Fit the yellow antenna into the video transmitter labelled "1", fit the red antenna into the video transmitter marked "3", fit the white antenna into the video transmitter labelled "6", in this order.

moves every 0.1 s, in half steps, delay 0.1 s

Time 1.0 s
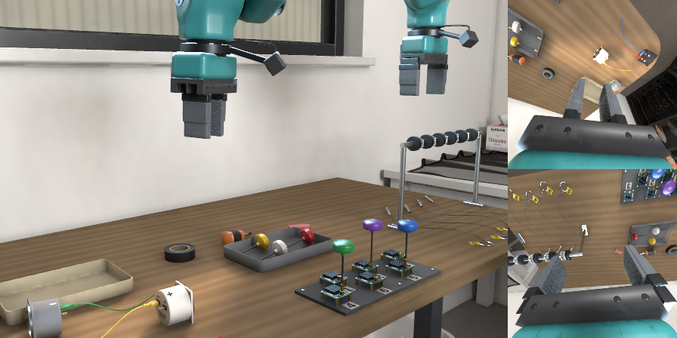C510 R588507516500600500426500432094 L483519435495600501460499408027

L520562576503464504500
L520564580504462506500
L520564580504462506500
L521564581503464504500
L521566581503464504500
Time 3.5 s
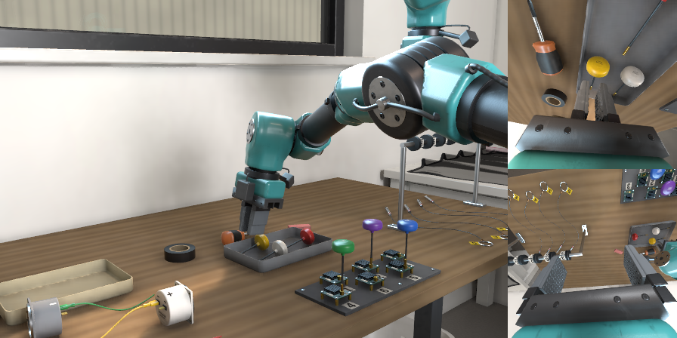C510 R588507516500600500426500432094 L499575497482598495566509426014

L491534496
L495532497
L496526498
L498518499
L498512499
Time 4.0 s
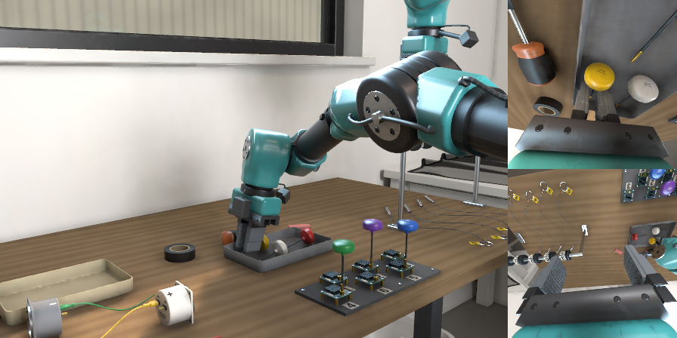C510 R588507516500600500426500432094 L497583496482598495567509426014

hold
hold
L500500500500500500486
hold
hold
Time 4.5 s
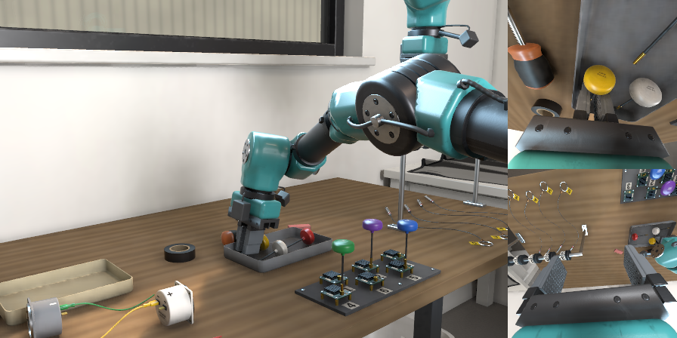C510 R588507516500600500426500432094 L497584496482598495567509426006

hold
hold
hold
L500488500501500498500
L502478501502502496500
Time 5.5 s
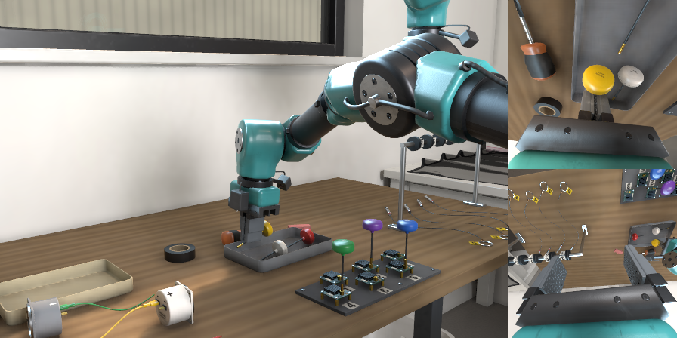C510 R588507516500600500426500432094 L500577494495600502564505423002

L532478469515512469500
L536480462515512467500
L541482460515510467500
L544484454514510467500
L545486451514512467500
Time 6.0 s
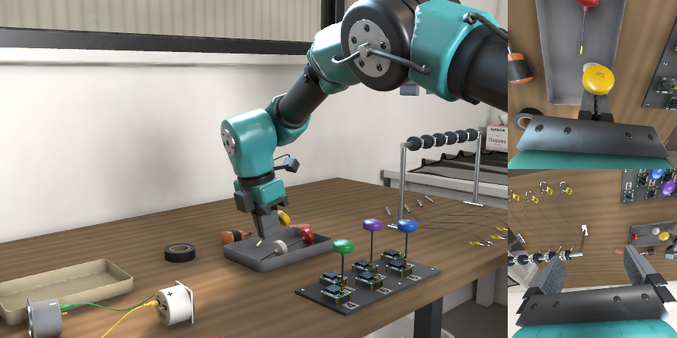C510 R588507516500600500426500432094 L509572485524596515556499417002

L546488449515512469500
L547490447515512469500
L545492446515512467500
L547492447515512467500
L544492448514512467500
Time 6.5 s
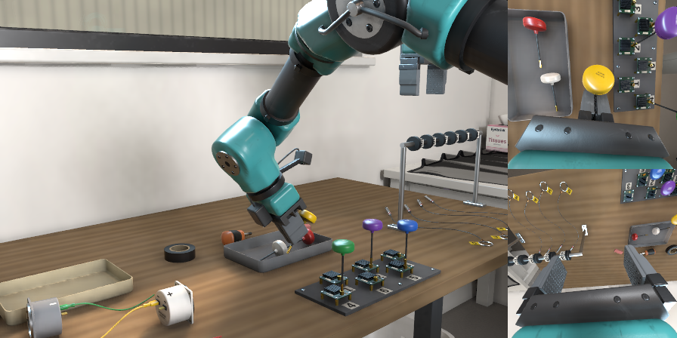C510 R588507516500600500426500432094 L523568470554580524545496411002

L543496452514512467500
L539498454515512467500
L538498458515512467500
L531498462515512469500
L526500468515512469500
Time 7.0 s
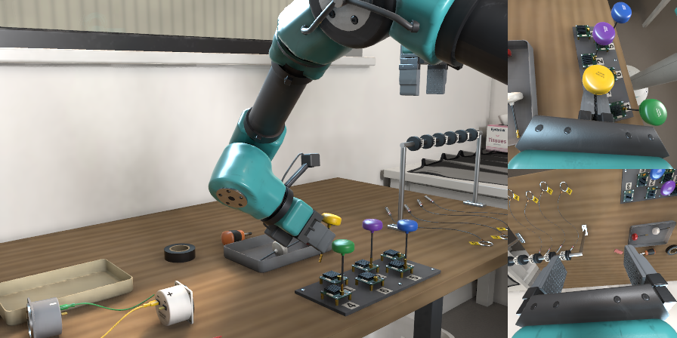C510 R588507516500600500426500432094 L533567459575560527535497407002

L517504477513510473500
L513504486508508477500
L508502493506508483500
L504502497506506487500
L501502498504502491500
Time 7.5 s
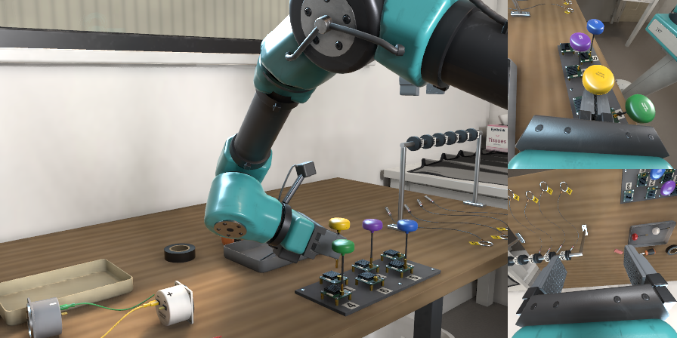C510 R588507516500600500426500432094 L537568455589539525527499404002

L501502498
hold
L500500500500502500500
hold
hold
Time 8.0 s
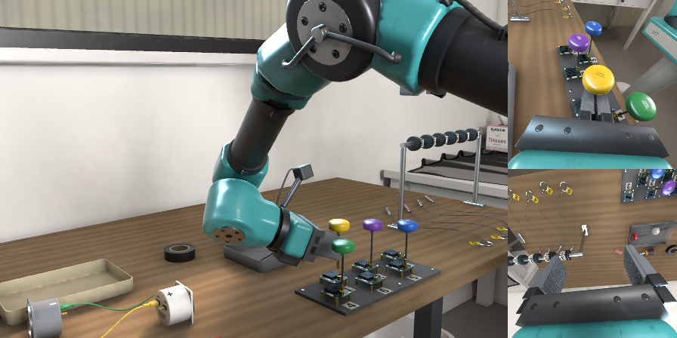C510 R588507516500600500426500432094 L537568454590538524526500403002

hold
L503504499
L505510498
L504512500
L502510501
L500510500
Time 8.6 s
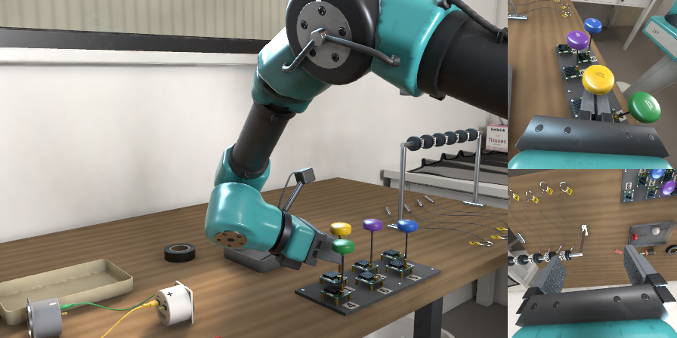C510 R588507516500600500426500432094 L537570454590538524526500403002

L500510500
L500512500
L500514500
L500518500
L502520501
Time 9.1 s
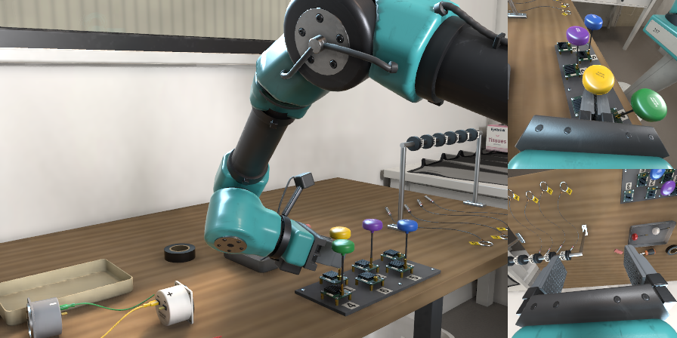C510 R588507516500600500426500432094 L537572454590537524526500403002

L502516501
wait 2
L500510500
L500504500
L500500500
hold
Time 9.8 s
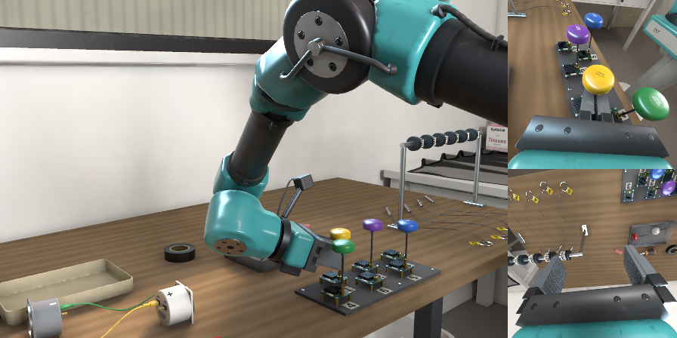C510 R588507516500600500426500432094 L537572454590537524526500403002

L500498500
hold
hold
L498498499500500500512
hold
hold
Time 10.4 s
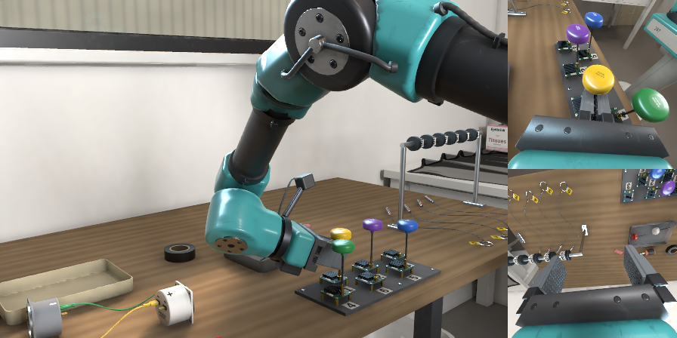C510 R588507516500600500426500432094 L537572454589538524526500403007

hold
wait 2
L494500499
L482500496
L469496492
L458492487499498502500
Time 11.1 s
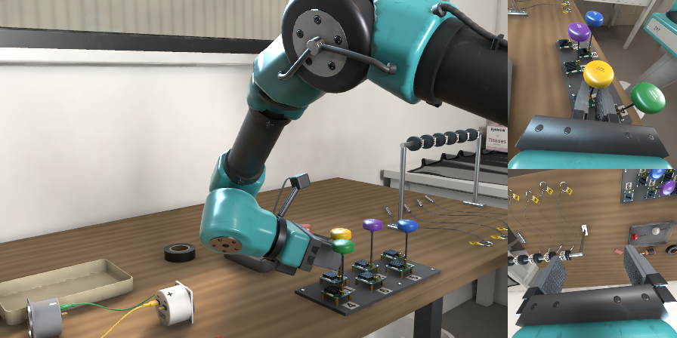C510 R588507516500600500426500432094 L535572453589538524526500403014

L458484491496496509500
L466470502492494521500
L479462512489494528500
L488462525485492531500
L494468537485490533500
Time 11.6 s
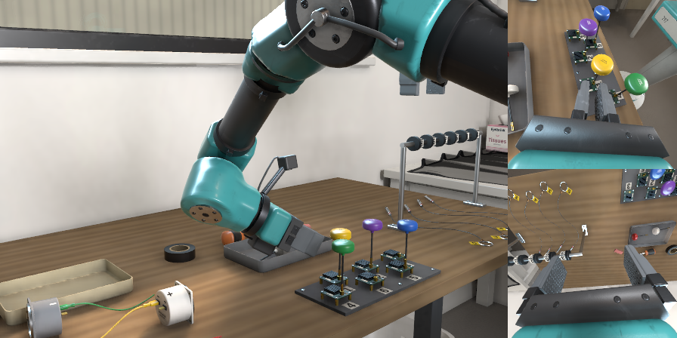C510 R588507516500600500426500432094 L526565454581553525531498405014

L498474546486490533500
L501482554486492535500
L503490559484492534500
L505498564485490533500
L508504568486490533500
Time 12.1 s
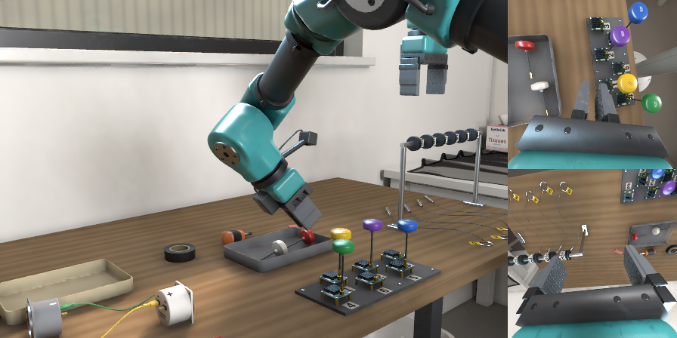C510 R588507516500600500426500432094 L525559468558579521540496408014

L509508570486492533500
L508512572486492533500
L509520570485490533534
L510522569486490533500
L510524569486490535500
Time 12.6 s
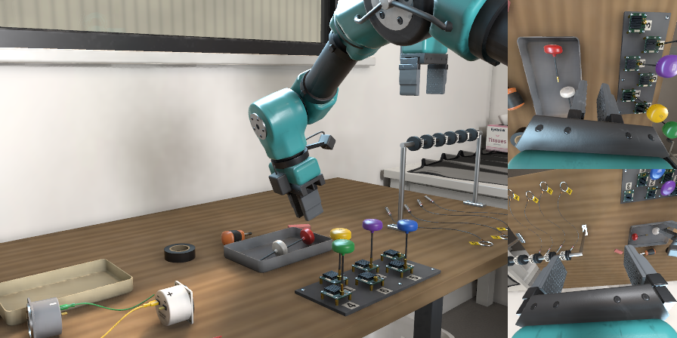C510 R588507516500600500426500432094 L528562487530595513548497413024

L509524566486490535500
L509526562485492533500
L507528556485492533500
L504528548486490533500
L503526541486490533500
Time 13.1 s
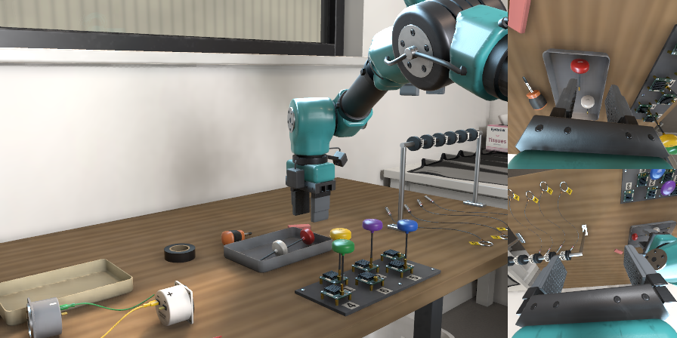C510 R588507516500600500426500432094 L530569503499600501556502417048

L499522530485492531500
L500520520487494527500
L498514510492496523500
L497508505494496517500
L498506504495496511500
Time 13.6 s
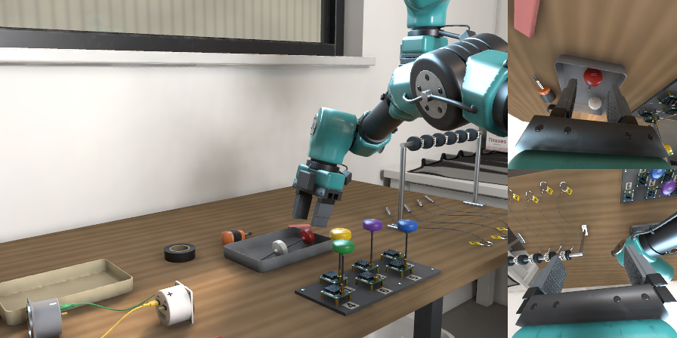C510 R588507516500600500426500432094 L529573509474596490560508420048

L497504501
L498502499499500502500
hold
hold
hold
L497510496
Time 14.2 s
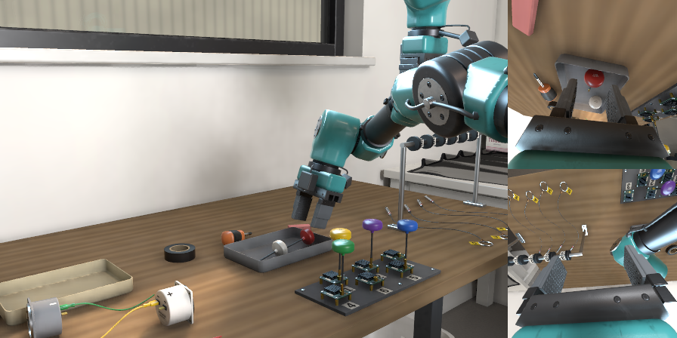C510 R588507516500600500426500432094 L529574510471595488560509421048

L492518494
L490524493
L492526494
L492526494
L493520497
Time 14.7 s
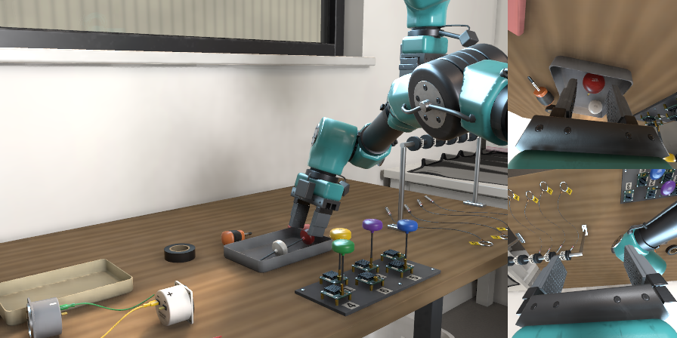C510 R588507516500600500426500432094 L527578508471595488560509421048

L494514499
L496508500
L498504499
hold
L500500500499500502460
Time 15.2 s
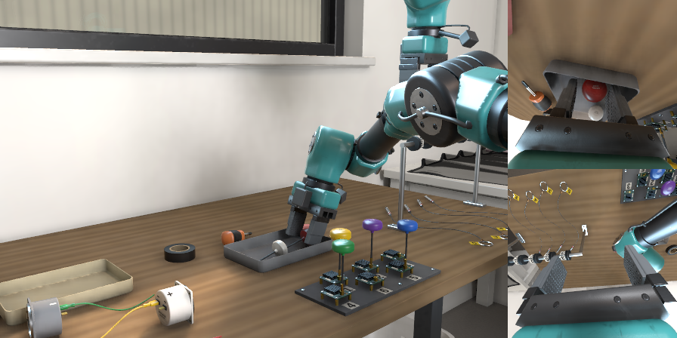C510 R588507516500600500426500432094 L526582508471595488560509421048

L500500500499500502460
L502500501500500500460
hold
hold
hold
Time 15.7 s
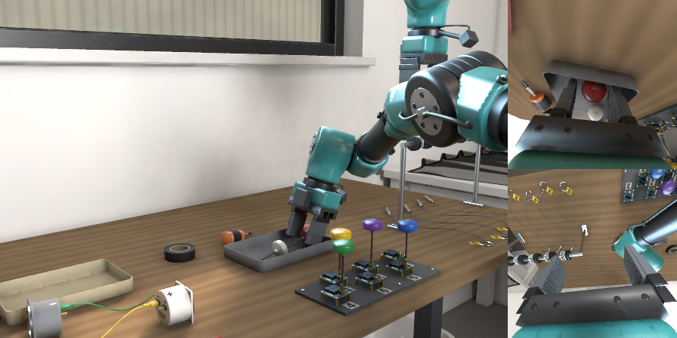C510 R588507516500600500426500432094 L526582508471595488560509421046

L500500500500500500460
L500500500500500500466
hold
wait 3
L502488501499502497500
L504476502500504496500
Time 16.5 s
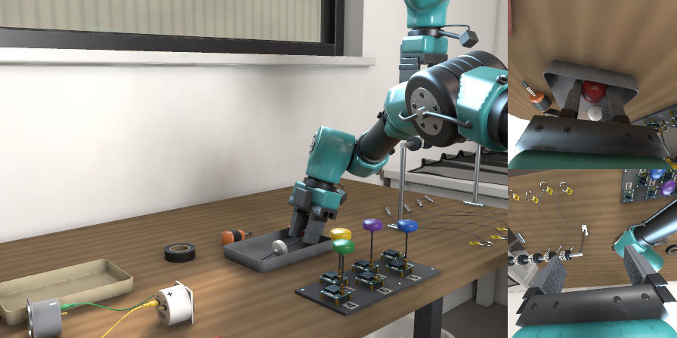C510 R588507516500600500426500432094 L526582508471595488560509421033

L506468501502506492500
L510466498501510485500
L517464497502516477500
L522462495502518472500
L526462488501520470500
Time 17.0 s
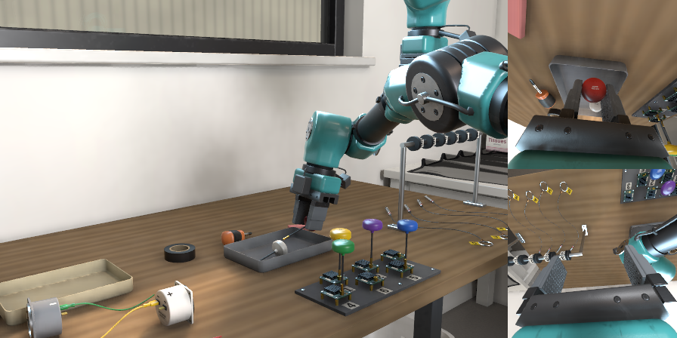C510 R588507516500600500426500432094 L529573508483598492553502415033

L530464483502520468500
L536468480502520468500
L539472479500522467500
L541476475500522467500
L541478473503520466500
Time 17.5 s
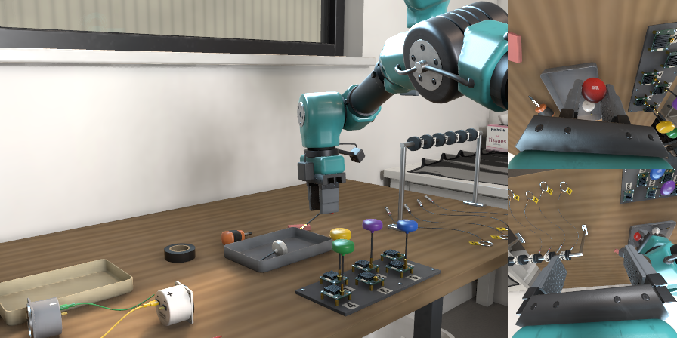C510 R588507516500600500426500432094 L539564503511599494533490406033

L544480472503520466500
L545482470502522468500
L545486470500522467500
L545488470500522467500
L543490470502522468500
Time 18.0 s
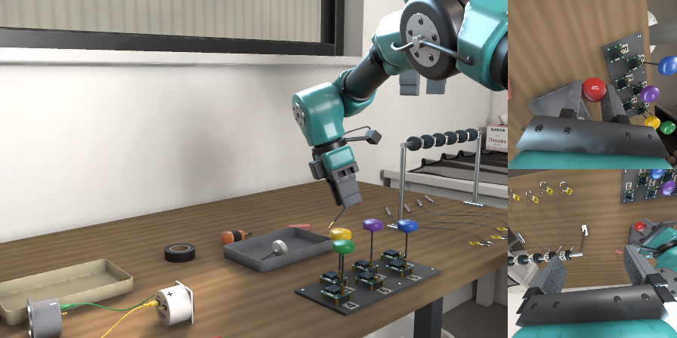C510 R588507516500600500426500432094 L549559496536593491513486402033

L543490470502522468500
L541492470500520467500
L540496472500520467500
L534498474502522468500
L532500475502522468500
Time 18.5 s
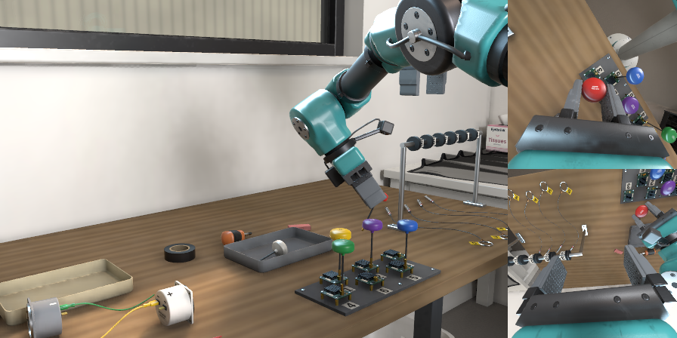C510 R588507516500600500426500432094 L562557487562576482486488402033

L528500478500522467500
L524500482500520467500
L518502486502518472500
L511504490502516477500
L507504494500512482500
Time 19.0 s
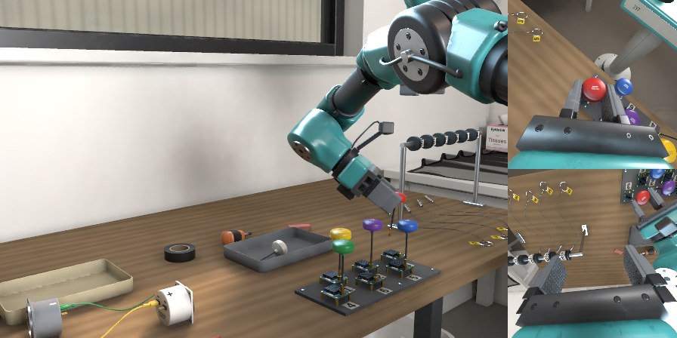C510 R588507516500600500426500432094 L568557482576557470466497406033

L504504497500508487500
L501502498500506491500
L501502498500504496500
hold
hold
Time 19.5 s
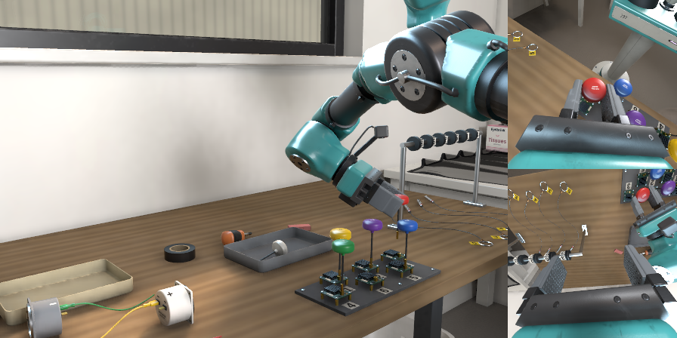C510 R588507516500600500426500432094 L569558481579550465460500409033

hold
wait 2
L502512496
L505522494
L504524495
L501518498
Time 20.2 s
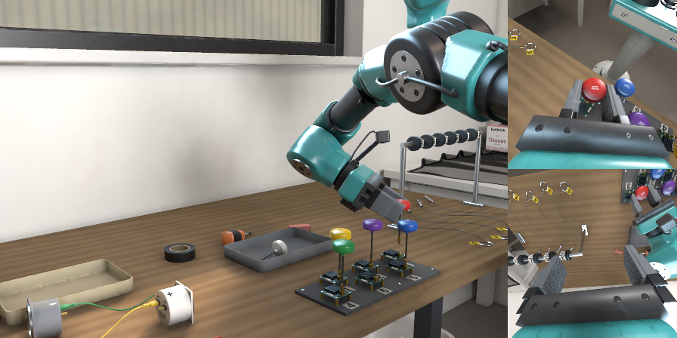C510 R588507516500600500426500432094 L570560481579550465460500409033

L500514500
L500510500
L500510500
L500510500
L500510500
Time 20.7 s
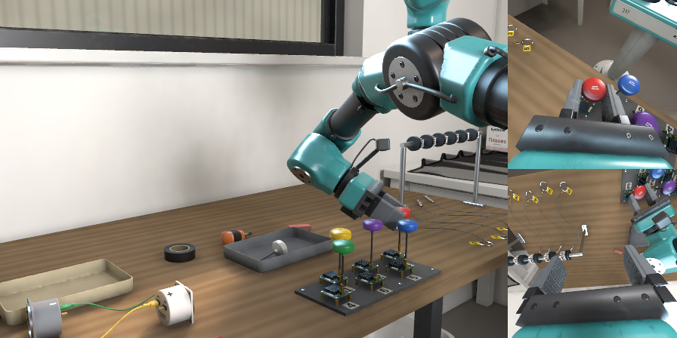C510 R588507516500600500426500432094 L570564480579550465460500409033

L499512502
L500516500
L502518501
hold
hold
